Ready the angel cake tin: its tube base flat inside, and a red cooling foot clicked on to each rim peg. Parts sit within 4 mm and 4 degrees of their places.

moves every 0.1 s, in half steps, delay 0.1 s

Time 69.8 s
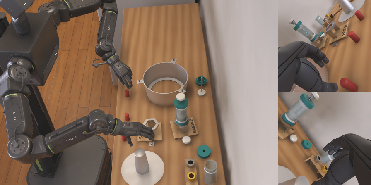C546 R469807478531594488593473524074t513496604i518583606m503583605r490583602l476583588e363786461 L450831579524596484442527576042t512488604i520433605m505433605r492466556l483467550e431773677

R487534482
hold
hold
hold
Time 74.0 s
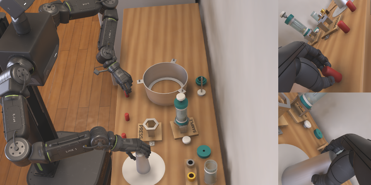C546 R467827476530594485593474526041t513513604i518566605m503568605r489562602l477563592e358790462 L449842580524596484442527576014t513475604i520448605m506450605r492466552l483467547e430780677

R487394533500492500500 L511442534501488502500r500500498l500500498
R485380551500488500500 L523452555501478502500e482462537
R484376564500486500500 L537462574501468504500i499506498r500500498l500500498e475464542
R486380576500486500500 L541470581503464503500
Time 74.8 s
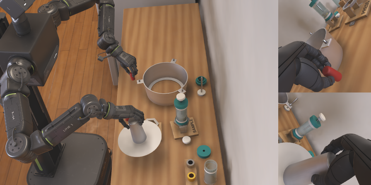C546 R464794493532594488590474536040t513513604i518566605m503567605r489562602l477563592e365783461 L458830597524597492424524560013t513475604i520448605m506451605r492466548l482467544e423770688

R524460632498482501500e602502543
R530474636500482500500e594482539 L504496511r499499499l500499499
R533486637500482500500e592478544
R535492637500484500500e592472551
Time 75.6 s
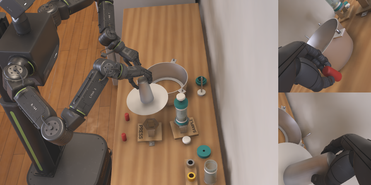C546 R475786540532595493581477553040t513513604i518566605m503567605r489562602l477563592e400779479 L461829603524597495419523553013t513475604i520448605m506451605r491464547l482465542e421769690

R546508632500482500500
R549512629500484500500t499513498i499493499m500497499r500500501
R551518624500488500500
R552522615502490499500
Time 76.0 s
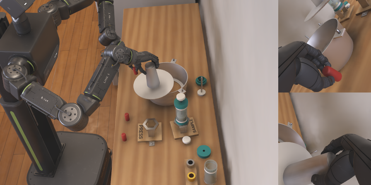C546 R482787560531595495576478561040t513513604i518566605m503567605r489562602l477563592e410778491 L461829603524597495419523553013t513475604i520448605m506451605r491464547l482465542e421769690

R552524602502492499500t500512498r501498500
R547524585502492499500
R541524568
R531518548501496497500
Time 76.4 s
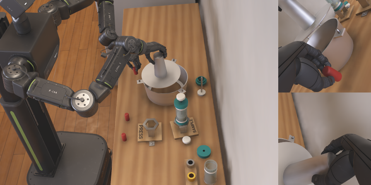C546 R492792579531595497573478565040t513514604i518566605m503567605r490562603l477563592e419778510 L461829604524597495419523553013t513475604i520448605m506451605r491464547l482465542e421769690

R518512525
L497498499
hold
hold
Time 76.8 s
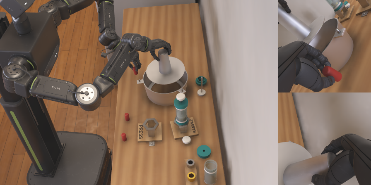C546 R495794584531595498572478566040t513513604i518566605m503567605r490562603l477563592e420779513 L461829604524597495419523553013t513475604i520448605m506451605r491464547l482465542e421769690

hold
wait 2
R498498494 L497498497
hold
hold
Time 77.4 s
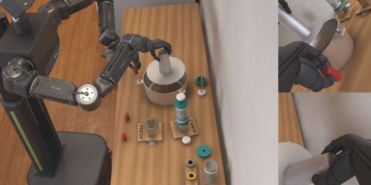C546 R496794584532595498572478566040t513513604i518566605m503567605r490562603l477563592e420779513 L461829604524597495419523553013t513475604i520448605m506451605r491464547l482465542e421769690

hold
hold
R496512500497500503500
R496532500494500507500
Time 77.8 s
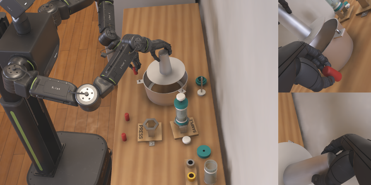C546 R496795584531595498572478566040t513513604i518566605m503567605r490562603l477563592e420779513 L461828603524597495419523553013t513475604i520448605m506451605r491464547l482465542e421769690

R496558500493500509500
R497578499494500507500
R497594499t501513498m501496500r500498499
R497602499e488544502
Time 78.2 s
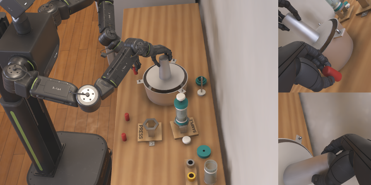C546 R495807584527596494573483567040t513514604i518566605m503567605r490562602l477563592e419784515 L461829603524597495419523553013t513475604i520448605m506451605r491464547l482465542e421769690

R496592500
R495576498
R495554498500500500500
R497540499
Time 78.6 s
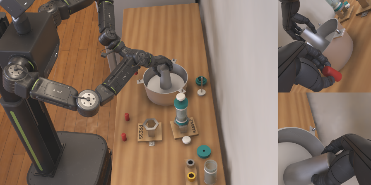C546 R495820584527596494573484567040t513513604i518565605m504567605r490561602l477563592e418789515 L461828603524597495419523553013t513475604i520448605m506451605r491464547l482465542e421769690

R497530499
R497524499
R497518499
R497514499
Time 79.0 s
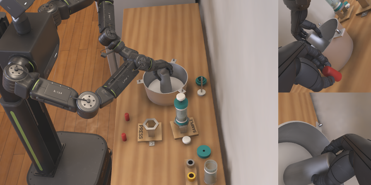C546 R495825584527596494573484567040t513513604i518565605m504567605r490561602l477563592e417792515 L461829603524597495419523553013t513475604i520448605m506451605r491464547l482465542e421769690

hold
hold
hold
Rt500506500i500496500m500498500r500499500 Lt500489497i500505499
Rt501500500i500499500m500499500r500499500
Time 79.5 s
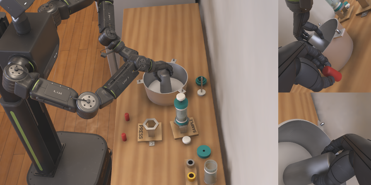C546 R495826584527596494573484567041t513513604i518566605m504567605r490561602l477563592e416793515 L461828603524597495419523553013t513475604i520448605m506451605r491464547l482465542e421769690

Rt500499500i500501500m500501500r500501500l500501500
Rt500499500i500502500m500502500r500502500l500502500 Lt500492498i499504499m499504499
Rt500498500i500503500m500503500r500503500l500503500 Lt500494499i499503499m499503499
Rt500498500i500503500m500503500r500503500l500504500
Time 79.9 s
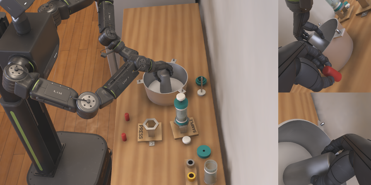C546 R495827584527596494573484567044t513511605i518567605m504568605r490563602l477564592e416793515 L461829603524597495419523553013t512475604i520447605m505451605r491464547l482465542e421769690

Rt500492500i500508500m500508500r500513500l500512499
Rt500492500m500506500l500511499 Lt501491498i499505499m500504499r500499500
R497492499
R497470499t499498500
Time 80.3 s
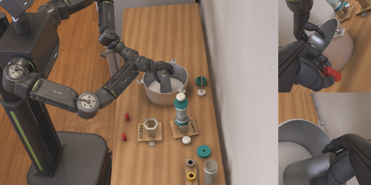C546 R495827584527596494573484567058t513505605i518574605m504575605r490574602l477575591e416793515 L461828603524597495419523553013t512475604i520447605m505451605r491464547l482465542e421769690

R497446499 Lm500505498
R497426497l500501500 Lt501490497i499506498
R496420495
R488432492
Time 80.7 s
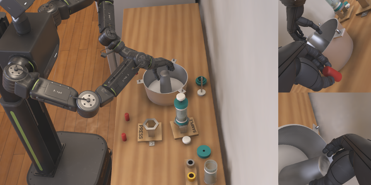C546 R495820584527596494573484567061t512503605i518576605m504576605r490576602l477578591e417790515 L461828603524597495419523553013t512475604i520448605m505451605r491464547l482465542e421769690

R482450487
R482472487
hold
hold
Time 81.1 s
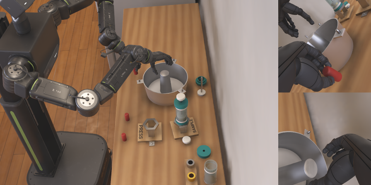C546 R493810582527596494573484567061t512503605i518576605m504576605r490576602l477578591e418786512 L461828603524597495419523553013t512475604i520448605m505451605r491464547l482465542e421769690

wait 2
Rt500499500i500501500
Rt500497500i500504500m500502500r500494499l500498501
Rt500492500i501509500m500507500r500476492l502483503
Rt500489499i502510499m501511500r501461474l505462492
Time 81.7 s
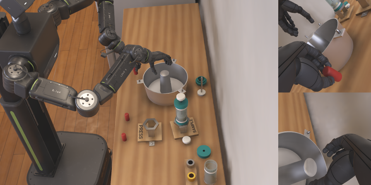C546 R493810582527596494573484567065t512501605i518579605m504577605r490572601l477576591e418786512 L461828603524597495419523553013t512475604i520448605m505451605r491464547l482465542e421769690

Rt500491499m501511500r502467462l506457470
Ri501505499r501484465l502476460
Rl500494472
Rl499503488
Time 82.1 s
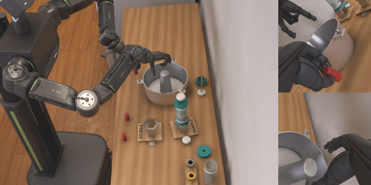C546 R493810582527596494573484567081t512491604i520588604m505589606r491534564l483531564e418786512 L461828603524597495419523553013t512475604i520448605m505451605r491464547l482465542e421769690

Rt500499500r500500498l500501496
Rr501500498
R487496483502502499500t500510501i500494501m501494499l501500498
R474494459504504499500t500512501i500489501m501489499r500500499
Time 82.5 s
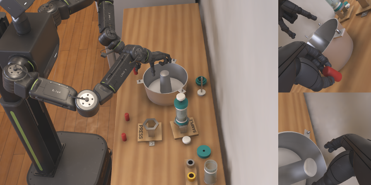C546 R493810582527596494573484567081t512490603i520589604m505589606r492534556l482533551e418786512 L461828603524597495419523553013t512475604i520448605m505451605r491464547l482465542e421769690

R454492430506506500500t500511501i500486501m500488500e469508424
R435492409506508500500i500488500m500487500
R419496400508510499500i500489500m500488500
R406504399508510499500t500502499i500496500m500495500
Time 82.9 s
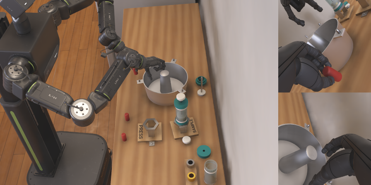C546 R484809569528596496575481563055t512504606i520571605m505571605r491534555l482533550e411788497 L461828603524597495419523553013t512475604i520448605m505451605r491464547l482465542e421769690

R397516404509512501500t500504499i500496500m500495501
R394532412509512501500t500508499m500497500
R395548420509512501500t500501500i500497500
R395558426511512500500t501505500i500495500m500495499r500500498l500500498
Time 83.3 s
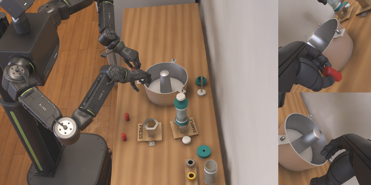C546 R467814554528596500579477556046t512509605i520567605m505567605r491534555l482533550e395793480 L461828603524597495419523553013t512475604i520448605m505451605r491464547l482465542e421769690

R402562434510512498500t500503500i500499500m500499500r500500501l500499500
R413564445508510499500t500504500i500499500m500499500r500500501l500499500
R430562456504508500500t500501500i500502500m500502501l500500501
R450560470m500502500
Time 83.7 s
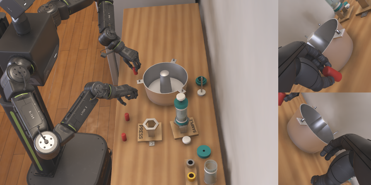C546 R454823545529596503582473551041t513512605i520565606m505565605r492533556l482532550e381796472 L461828603524597495419523553013t512475604i520448605m505451605r491464547l482465542e421769690

R467548480
R481530490
hold
hold
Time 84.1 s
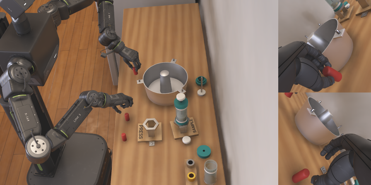C546 R449830542529596503583474549042t513512605i520566606m505567605r492534556l482533550e372798469 L461828603524597495419523553013t512475604i520448605m505451605r491464547l482465542e421769690

R498500501
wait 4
R499500503
hold
hold
hold
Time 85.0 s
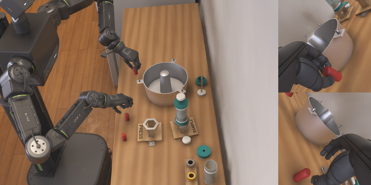C546 R449831542529596503583474549042t513512605i520566606m505567605r492534556l482533550e372798469 L461828603524597495419523553013t512475604i520448605m505451605r491464547l482465542e421769690

R500518500t500502500i500498500m500498500e501502502
R501536502t500505500r500500499
R501552502t500502500i500498500r500501500
R500554500t500504500i500496500m500495501r500501500
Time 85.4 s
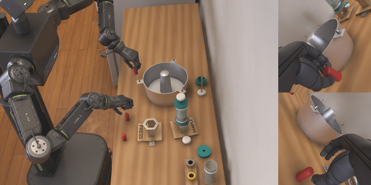C546 R449834542529596503583474549038t513515605i520565606m505565605r492534555l482533550e372799469 L461828603524597495419523553013t512475604i520448605m505451605r491464547l482465542e421769690

R498550501t500504499i500497500m500498500
R498542501t500502500r500499500
R498526501t500503499i500498499m500498499r500499500
Rt500507499i500496499m500495499r500500499l501500499
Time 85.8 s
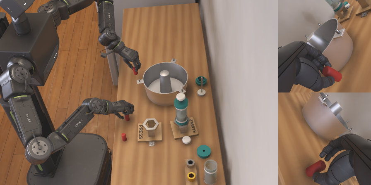C546 R450843542529596503583474549031t513518604i520561605m505562605r492534556l482533550e370803471 L461828603524597495419523553013t512475604i520448605m505451605r491464547l482465542e421769690

Rt500501500i500499500m500499500r500501500l501500500 Lt502490497m500505497
Rt500498501i500501501m500500501r500500501
Rr500500501
Rt500498500
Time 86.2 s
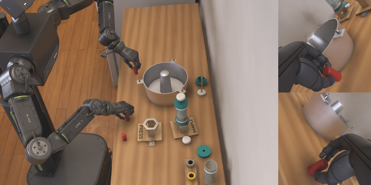C546 R450843542529596503583474549029t513519605i520561606m505561605r492534556l483533550e370803471 L461828603524597495419523553013t513475604i520448605m505452604r491464547l482465542e421769690

Rt500506500i500494500m500495500
R497498499m500494500
Ri500493500m500494500
Rt500505500i500494500m500494500
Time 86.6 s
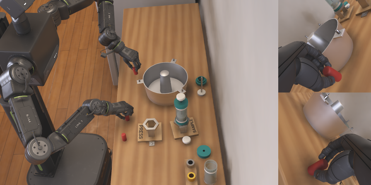C546 R450843542529596503583474549018t513524605i520555606m505555606r492534556l483533550e370803471 L461828603524597495419523553013t513475604i520448605m505452604r491464547l482465542e421769690

Rt500505500i500493500m500494500
Rt500501499i500497499m500498499
Rt500506498i499496498m500498498r500500499l500500499
Rt501512496i499495497m500496497r500500497l500500498
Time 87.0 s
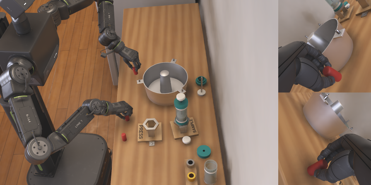C546 R450843542529596503583474549016t512524605i520552606m505552605r492534556l482533550e370803471 L461828603524597495419523553013t513475604i520448605m505452604r491464547l482465542e421769690

R498500501t502515496i499494498m500495498
R498500501r500500497l501500498
Ri499493498l501500498
Rm499494498r500500498 Lt500490498m500503499
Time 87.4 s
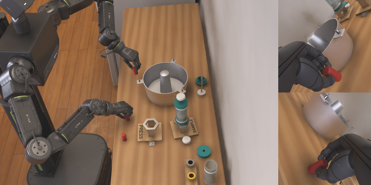C546 R450843542529596503583474549014t513526604i520552605m506552605r492534553l483533548e370803471 L461828603524597495419523553013t513475604i520448605m505452604r491464547l482465542e421769690

Rr500500498l500500498
hold
R498494501r500500498l500500498
R500470504
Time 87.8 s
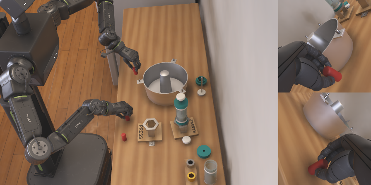C546 R449843542529596503583474549014t513526604i520552605m505552605r492534550l482533545e370803471 L461828603524597495419523553013t512475605i520448605m505452605r491464547l482465542e421769690

R505440513m500495498r500501498l500501498
R516418537500496500500
R527410565499494503500
R538410588499492503500e603490551
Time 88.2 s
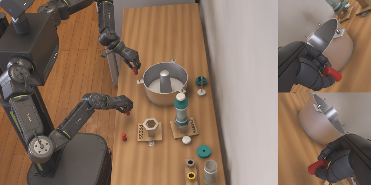C546 R452832547528596503582474551014t513526605i520552605m505552605r492534548l482534543e377801473 L460828603524597495419523553013t512475605i520448605m505452605r491464547l482465542e421769690

R543414601499490503500r499501499l500501499
R544418605499488503500
R543422603497488503500
R539430597497488503500
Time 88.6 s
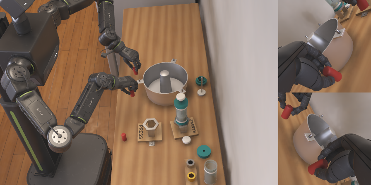C546 R459820562526596504580476555014t513526605i520552605m505552605r491535547l482535543e391800481 L461828603524597495419523553013t512475605i520448605m505452605r491464547l482465542e421769690

R536442589
R530466572
R524488557
R513500534
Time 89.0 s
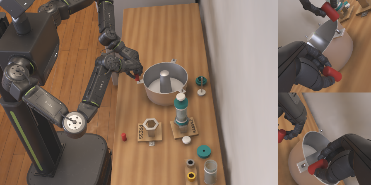C546 R465812576524597503578478559014t513526605i520552605m505552605r491535547l482535543e405796494 L461828603524597495419523553013t512475605i520448605m505452605r491464547l482465542e421769690

hold
R500500504
hold
hold
hold
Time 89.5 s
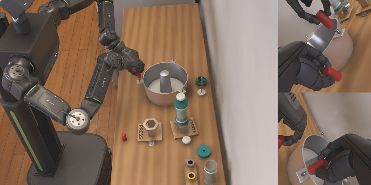C546 R466812579525597504578478559014t513526605i520552605m505552605r491535547l482535543e407796498 L461828603524597495419523553013t512475605i520448605m505452605r491464547l482465542e421769690

R499508498498498505500
R499516498497498510500
R499520498497500510500
R499516498498500507500
R499514498
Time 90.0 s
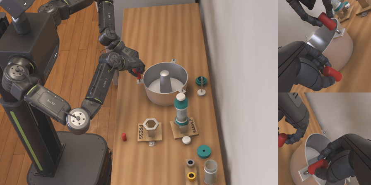C546 R466815579521598502579482559014t513526605i520552605m505552605r491535547l482535543e408797499 L461828603524597495419523553013t512475605i520448605m505452605r491464547l482465542e421769690

R497512499
R497512499
R497512499
hold
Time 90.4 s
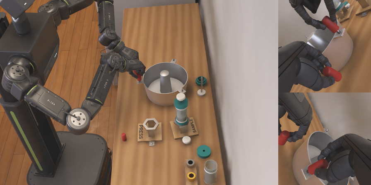C546 R466817579519598502579483559014t513526605i520552605m505552605r491535547l482535543e407798499 L461828603524597495419523553013t512475605i520448605m505452605r491464547l482465542e421769690

hold
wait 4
R497498497
hold
hold
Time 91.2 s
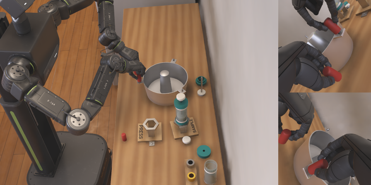C546 R466818579519598502579483559014t513526605i520552605m505552605r491535547l482535543e407798499 L461828603524597495419523553013t512475605i520448605m505452605r491464547l482465542e421769690

hold
Rt501516495i498491497r500501500
R497504499t502523491i498487495m500491496
R497508499t502523490
R497512499t502524490i497486495m500490496
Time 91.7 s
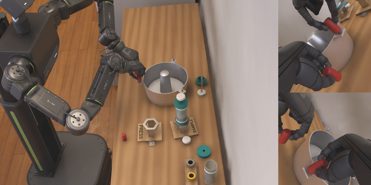C546 R466818579519598502579483559013t513526604i521551605m505552605r491536547l482535543e407798499 L461828603524597495419523553013t512475605i520448605m505452605r491464547l482465542e421769690

R497512499r500500499
R497512499
R497514499
R499518498
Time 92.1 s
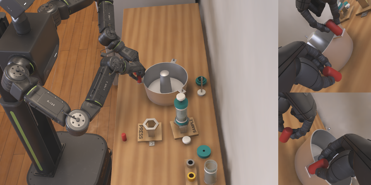C546 R466820579520598502579483559013t512527604i519552605m506552605r491536547l482535542e406799499 L460828603524597495419523553013t512475605i520448605m505452605r491464547l482465542e421769690

R499522498
R499524498
R499500498500500500500t503523491i499486495m499489495 Lt500489497i499506498
hold
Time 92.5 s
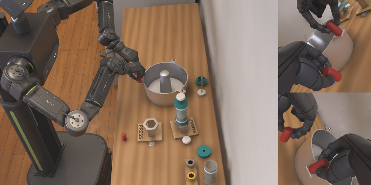C546 R466820579520598503578482559012t512527604i520552605m506552605r491536547l482535542e406799499 L460828603524597495419523553013t512475605i520448605m505452605r491464547l482465542e421769690

hold
hold
hold
hold
R499496498498500501500
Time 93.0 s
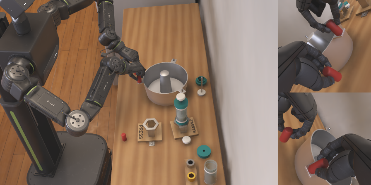C546 R466820579520598502578482559012t512527604i521551605m506552605r491536547l482535542e406799499 L461828603524597495419523553013t512475605i520448605m505452605r491464547l482465542e421769690

R499492498
hold
hold
Lt502489497
